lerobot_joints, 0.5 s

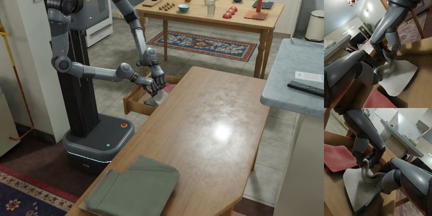R joints -4 20 -52 85 -48 -32 74, 453 -26 688, 29 7 -96, 92 27 30, 2, tips 18 42 122, 25 59 125, 6 62 125, -13 54 121. L joints 10 38 -62 84 -38 -8 74, 467 45 689, 24 -19 -95, -70 64 -31, 4, tips 17 -37 123, 24 -58 124, 6 -58 124, -13 -53 121. Torso joints 690. Base. Camera 1103 -1449 1657, -31 76 -57, 93 37 -1
{"right_j1.pos": -3.8, "right_j2.pos": 20.2, "right_j3.pos": -52.3, "right_j4.pos": 85.4, "right_j5.pos": -48.3, "right_j6.pos": -32.3, "right_j7.pos": 74.0, "right_grip.pos": 2, "right_thumb_x.pos": 17.5, "right_thumb_y.pos": 41.7, "right_thumb_z.pos": 121.5, "right_index_x.pos": 24.6, "right_index_y.pos": 59.2, "right_index_z.pos": 124.9, "right_middle_x.pos": 5.6, "right_middle_y.pos": 61.8, "right_middle_z.pos": 124.7, "right_ring_x.pos": -13.1, "right_ring_y.pos": 53.5, "right_ring_z.pos": 121.1, "left_j1.pos": 10.4, "left_j2.pos": 38.3, "left_j3.pos": -62.2, "left_j4.pos": 84.3, "left_j5.pos": -38.3, "left_j6.pos": -8.2, "left_j7.pos": 73.7, "left_grip.pos": 4, "left_thumb_x.pos": 17.4, "left_thumb_y.pos": -37.3, "left_thumb_z.pos": 122.9, "left_index_x.pos": 24.5, "left_index_y.pos": -58.0, "left_index_z.pos": 124.2, "left_middle_x.pos": 5.6, "left_middle_y.pos": -58.1, "left_middle_z.pos": 124.3, "left_ring_x.pos": -13.1, "left_ring_y.pos": -53.3, "left_ring_z.pos": 121.2, "t1.pos": 689.9, "forward.pos": 0.0, "left.pos": 0.0, "turn_left.pos": 0.0}

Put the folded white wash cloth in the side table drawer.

{"right_j1.pos": -4.7, "right_j2.pos": 19.1, "right_j3.pos": -52.3, "right_j4.pos": 82.8, "right_j5.pos": -49.9, "right_j6.pos": -31.0, "right_j7.pos": 75.6, "right_grip.pos": 0, "right_thumb_x.pos": 20.6, "right_thumb_y.pos": 67.8, "right_thumb_z.pos": 108.4, "right_index_x.pos": 22.6, "right_index_y.pos": 39.4, "right_index_z.pos": 116.6, "right_middle_x.pos": 5.6, "right_middle_y.pos": 50.9, "right_middle_z.pos": 119.8, "right_ring_x.pos": -13.2, "right_ring_y.pos": 53.7, "right_ring_z.pos": 121.0, "left_j1.pos": 8.0, "left_j2.pos": 36.5, "left_j3.pos": -60.5, "left_j4.pos": 82.0, "left_j5.pos": -39.6, "left_j6.pos": -6.5, "left_j7.pos": 72.7, "left_grip.pos": 0, "left_thumb_x.pos": 18.6, "left_thumb_y.pos": -51.1, "left_thumb_z.pos": 118.0, "left_index_x.pos": 23.5, "left_index_y.pos": -49.3, "left_index_z.pos": 121.4, "left_middle_x.pos": 5.6, "left_middle_y.pos": -54.7, "left_middle_z.pos": 122.2, "left_ring_x.pos": -13.2, "left_ring_y.pos": -53.2, "left_ring_z.pos": 121.3, "t1.pos": 690.0, "forward.pos": -0.2, "left.pos": 0.0, "turn_left.pos": 0.0}
